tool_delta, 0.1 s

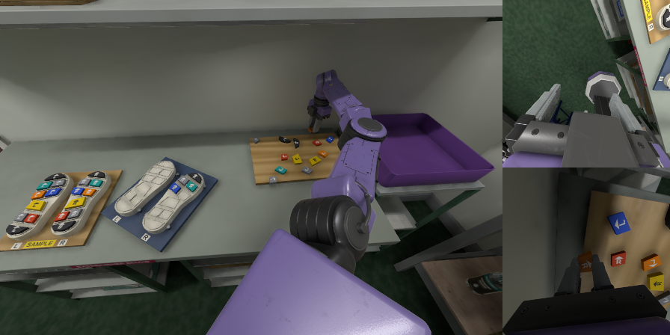R 291 519 713, 0 100 0, 42 0 -91, 24. L -547 286 -93, 0 100 0, 59 0 81, 94. Base. Head -54 48. Camera 1417, 0 75 67, 100 0 0

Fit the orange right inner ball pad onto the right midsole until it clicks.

R448510468500500481476 L500499500 B500500500
